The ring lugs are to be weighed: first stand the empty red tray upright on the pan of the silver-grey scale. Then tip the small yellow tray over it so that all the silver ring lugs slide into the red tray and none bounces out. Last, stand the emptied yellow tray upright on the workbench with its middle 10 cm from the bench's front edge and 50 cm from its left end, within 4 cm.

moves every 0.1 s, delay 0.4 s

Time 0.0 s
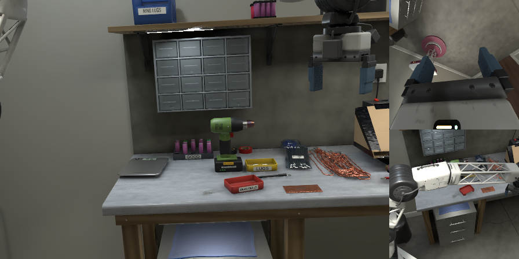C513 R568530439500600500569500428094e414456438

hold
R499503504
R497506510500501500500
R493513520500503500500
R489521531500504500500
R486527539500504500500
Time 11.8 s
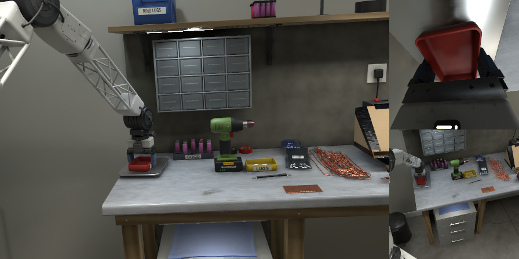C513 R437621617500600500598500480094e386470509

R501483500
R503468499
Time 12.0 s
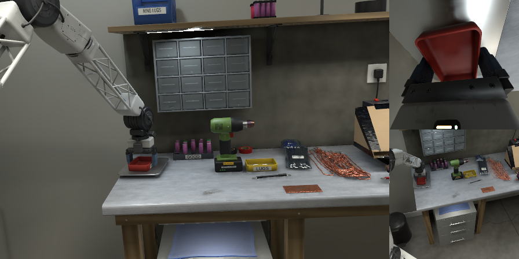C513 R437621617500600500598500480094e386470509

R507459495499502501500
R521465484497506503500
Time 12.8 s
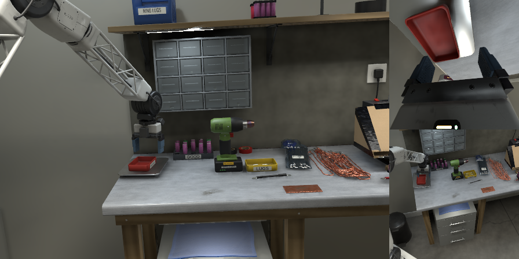C513 R449605607493600495595505468094e388465499

R547502468494513506500
R548502471494513506500
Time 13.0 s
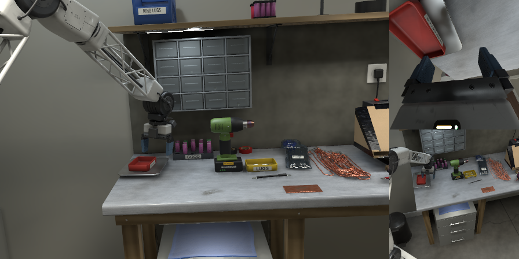C513 R456605602489599494592508461094e390465498

R549502473494513507500
R550502475494513507500
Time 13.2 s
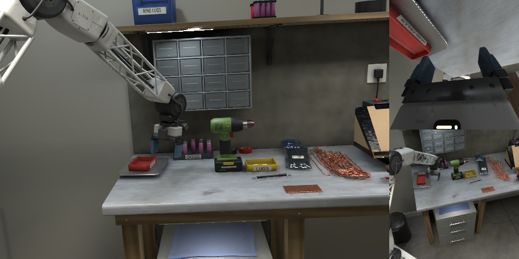C513 R465606595484598491587510452094e395466497

R551502478494514507500
R553501482494514506500
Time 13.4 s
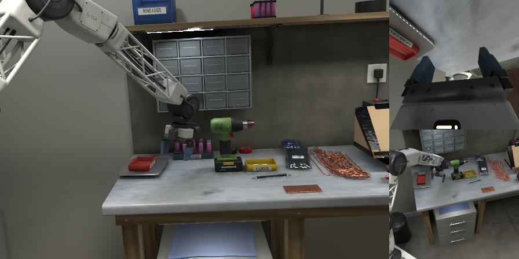C513 R475606588478597489582512444094e401467496

R554501486494513506500
R555501491494513506500
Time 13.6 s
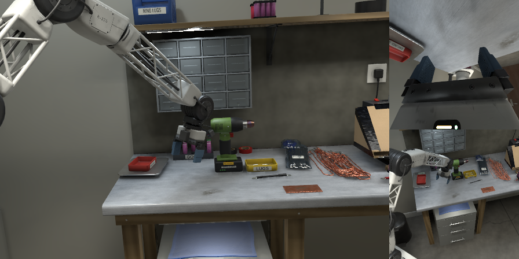C513 R485606582472595488575514436094e407469496

R555501496494513506500
R555501502494514507500
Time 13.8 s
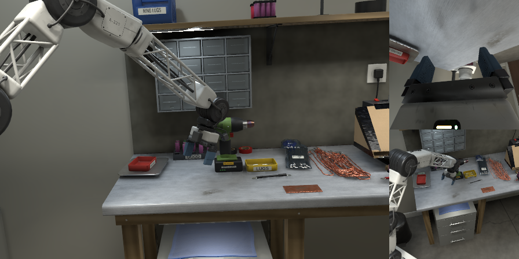C513 R495606577466593487568515428094e414472496

R554501508494514507500
R553502514494514507500
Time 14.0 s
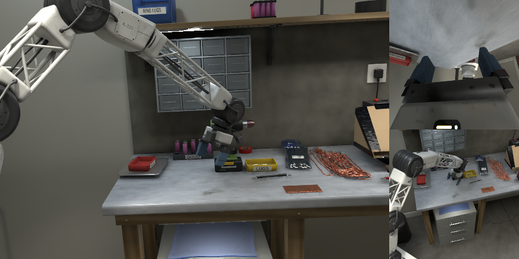C513 R506607574460591487560515421094e422476497

R551502521494514506500
R547503527494514507500
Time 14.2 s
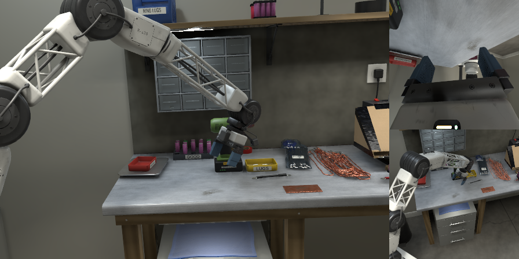C513 R518606573455588487551514415094e431481498

R543502533495514507500
R539503536495513506500
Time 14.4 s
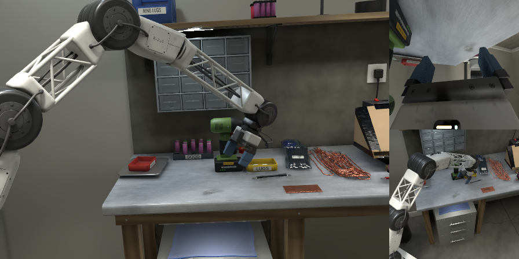C513 R529607575449585488541513410094e441487501

R536503538495512506500
R532503539495511505500
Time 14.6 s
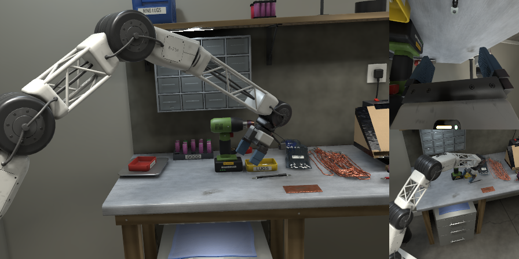C513 R540607579444582490531510406094e450495504

R529503537496511505500
R525502532497510504500
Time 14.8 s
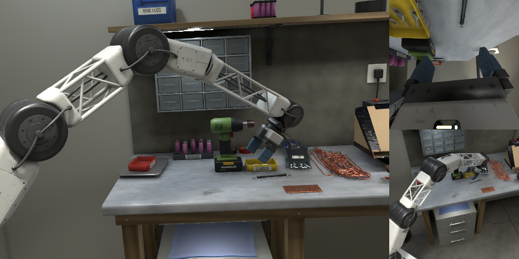C513 R549607586439579493521508403094e458505508

R520502525497508504500
R513501518498505503500
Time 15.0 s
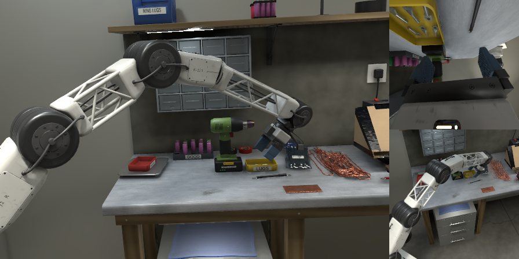C513 R558608595434575496511504401094e468520515

R508501511499503502500
R505500506
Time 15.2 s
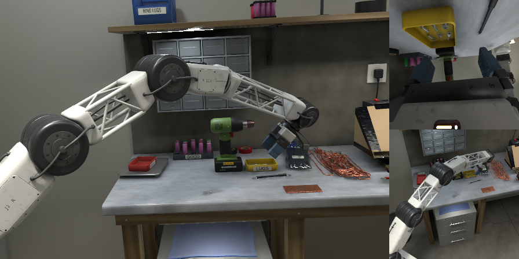C513 R563608600432573498505503400094e471524517

R502500503500501500500
R501501502
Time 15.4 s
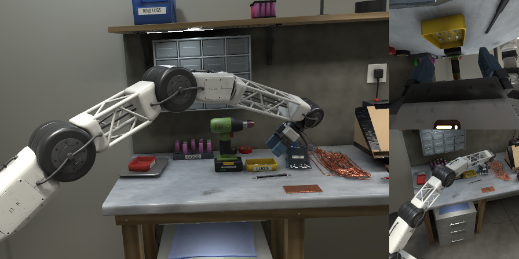C513 R567608605430572500500501400094e475533520

hold
R500500500
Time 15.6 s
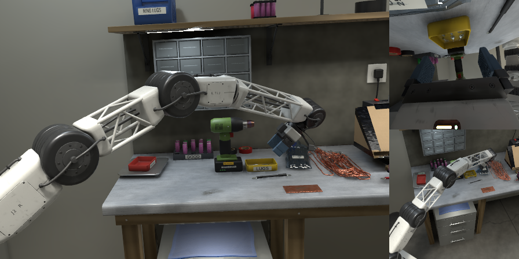C513 R568609607429571501499500400094e477537521

hold
hold
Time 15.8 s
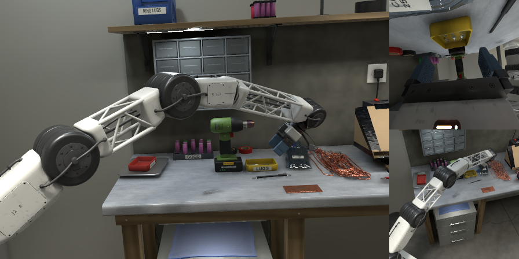C513 R569609607430571501498500400094e477538522

R498504500
R496507500
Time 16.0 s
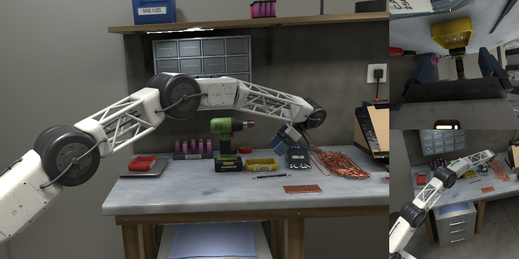C513 R569609607430571501498500400094e478538522

R492513500500501500500
R490518500
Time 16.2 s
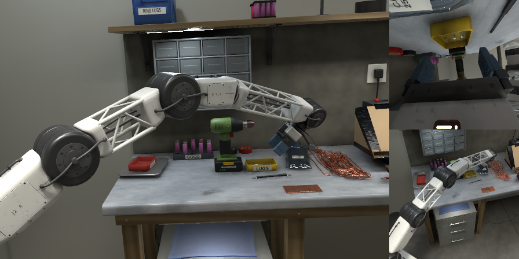C513 R569609607430571501498500400094e478538522

R489520500
R489518500
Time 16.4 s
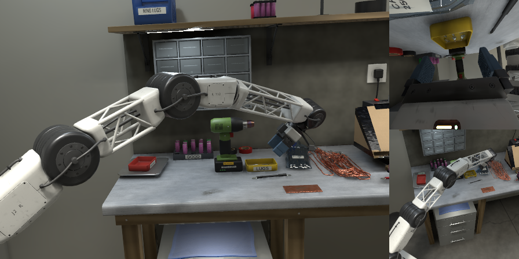C513 R568610607430571501498500400094e477538522

R490516500
R491516500
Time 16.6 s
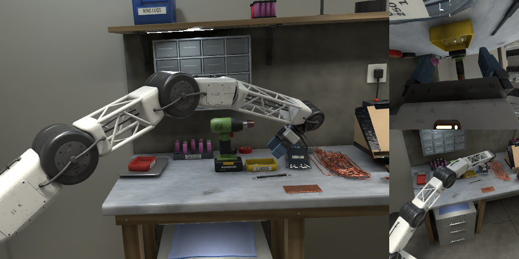C513 R567612607430571502497500400094e477537522

R493512500
R496506500
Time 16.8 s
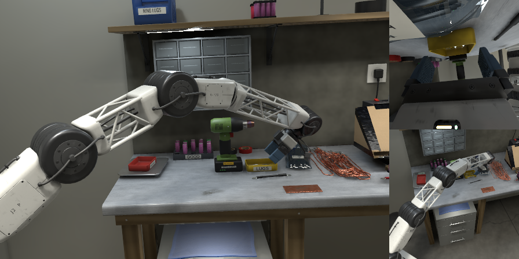C513 R564617607430571502497500400094e476536522

R498503500
hold
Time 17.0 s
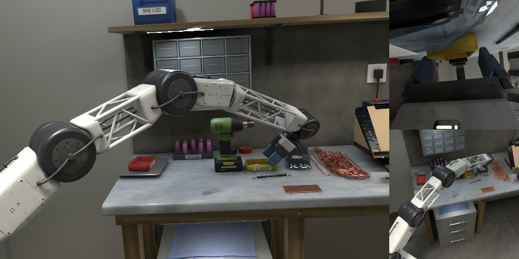C513 R562620607430571502497500400094e475536522

hold
R501499500500500500496
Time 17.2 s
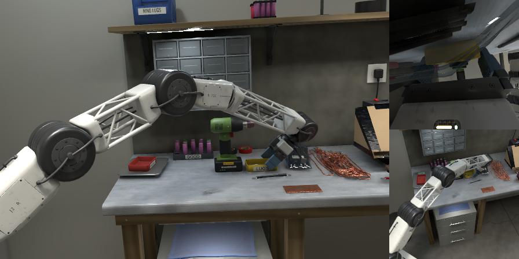C513 R561622608430571502497500400094e475536522

hold
R500500500
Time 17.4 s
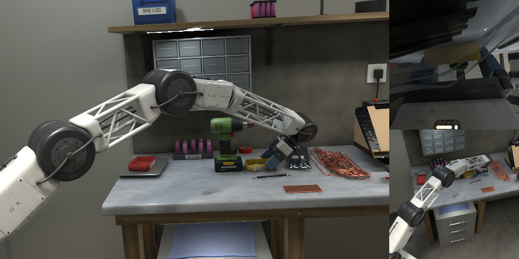C513 R561623608430571502497500400094e475535522

R500500500500500500496
R500500500
R500500500500500500496
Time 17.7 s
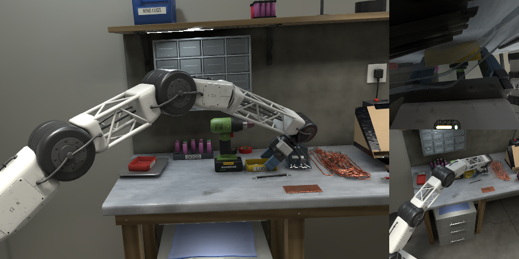C513 R561623608430571502497500400094e475535522

hold
R500500500500500500496
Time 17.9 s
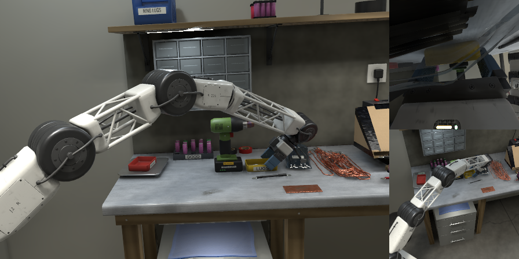C513 R561623608430571502497500400090e475536522

hold
hold
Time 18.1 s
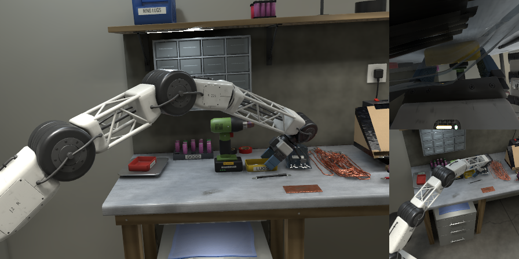C513 R561623608430571502497500400087e475536522

R502494500
R505485499
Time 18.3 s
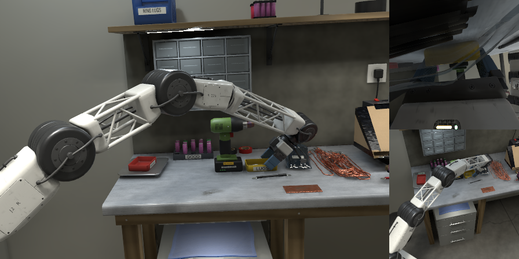C513 R561623608430571502497500400085e475536522

R506470494
R503462487500501500500
R490464476500502500500e488458482
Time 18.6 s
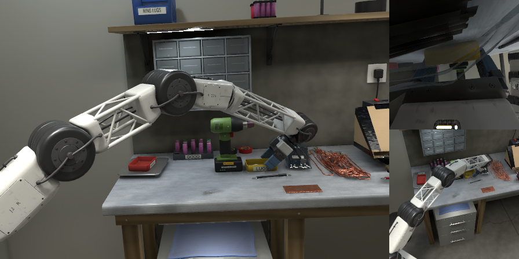C513 R561622608430571502497500400085e475535522

R477474467500502501500e480447476
R469480461500502501500
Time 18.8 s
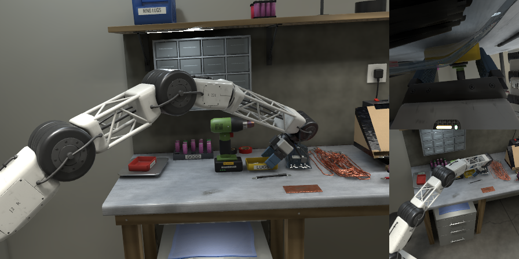C513 R562619607430571502497500400085e474534521

R466481459500502500500
R462484461499502499500
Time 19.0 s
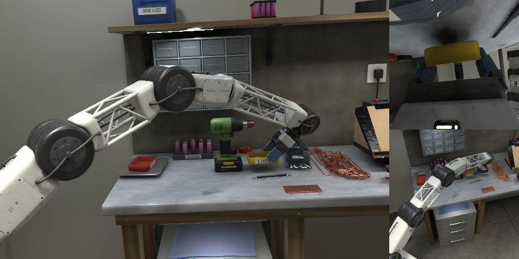C513 R562612605430571503497500400085e474531520

R459486464499502498500
R455490470499502497500
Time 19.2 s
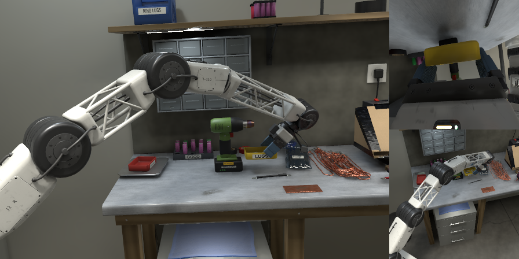C513 R558607599429571504495500400085e470520515

R451492474500502496500
R448496480500502496500
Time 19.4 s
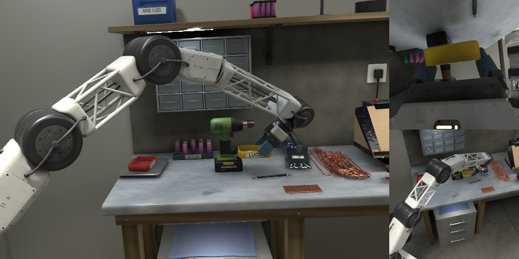C513 R550603591429571505493500400085e464509509

R447498485499502495500
R445501491499502494500
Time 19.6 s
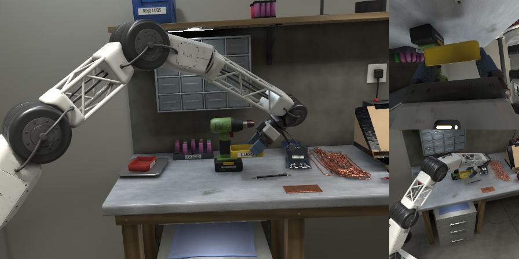C513 R542600583431572506492500400085e457499504

R445503496499501493500
R445504503499501493500
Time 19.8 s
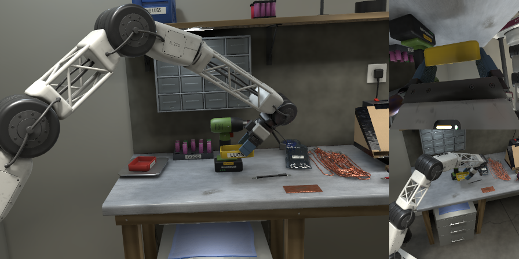C513 R532598578433574507490500400085e448490499

R446504508499502493500
R448503515499502492500
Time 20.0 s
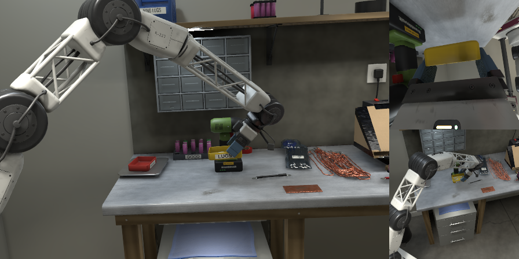C513 R521598575435576507488500401085e440483496

R450502521499502492500
R453501529499501492500
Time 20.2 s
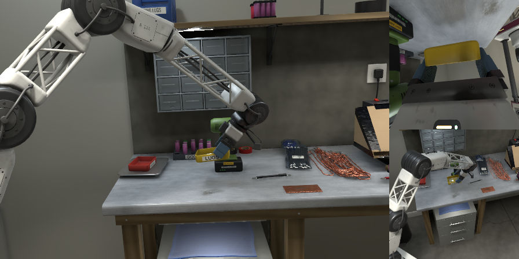C513 R509599575439579508487500401085e431477494

R457500534499502492500
R461500539499502493500
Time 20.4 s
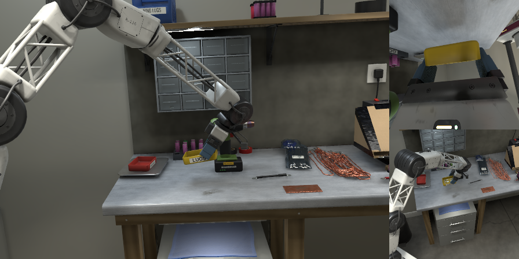C513 R495600577445583508486500401085e419470492

R463499541500502493500
R467499540500501494500
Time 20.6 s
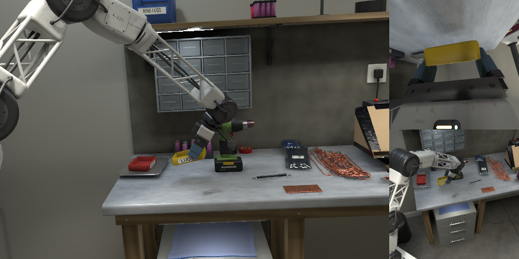C513 R487600581449586507485499401085e416469493

R471499536500501494500
R477500529500501496500
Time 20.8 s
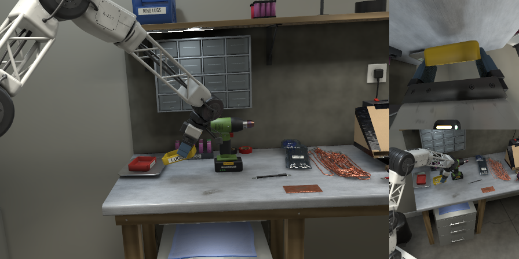C513 R478600588454589507484499401085e410467494

R482499522500501497500
R488499514500501498500
